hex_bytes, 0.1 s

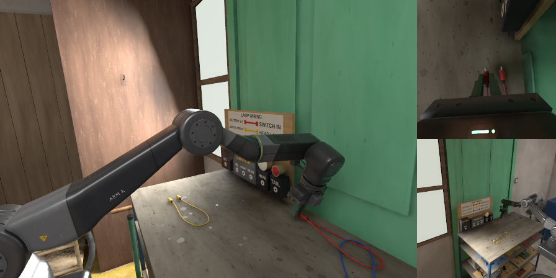R 267 401 681, -19 90 39, 89 0 45, 12. Base. Camera 450, -1 20 98, 100 7 0

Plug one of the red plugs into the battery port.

8707B26FA7CC81C867FFF800800800
